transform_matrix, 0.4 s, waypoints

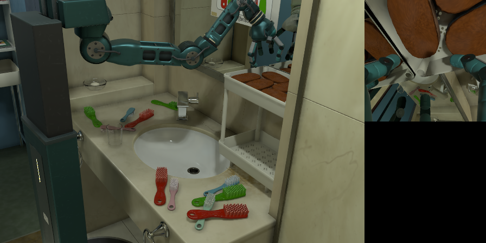R 652 -283 432, 30 1 -96, -43 89 -13, 86, tips 0 -52 152, 44 25 153, -44 26 152. Base. Camera -521 -1216 855, 57 70 -43, 78 -63 3
matrix: -0.851 -0.435 0.296 0.652 -0.453 0.892 0.009 -0.283 -0.268 -0.126 -0.955 0.432; gripper: 0.086; thumb: 0.000 -0.052 0.152; index: 0.044 0.025 0.153; middle: -0.044 0.026 0.152
base: 0.000 0.000 0.000

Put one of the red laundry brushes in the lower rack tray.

matrix: -0.893 -0.400 0.208 0.661 -0.370 0.914 0.169 -0.197 -0.257 0.074 -0.964 0.417; gripper: 0.068; thumb: 0.000 -0.042 0.152; index: 0.036 0.021 0.153; middle: -0.036 0.021 0.152
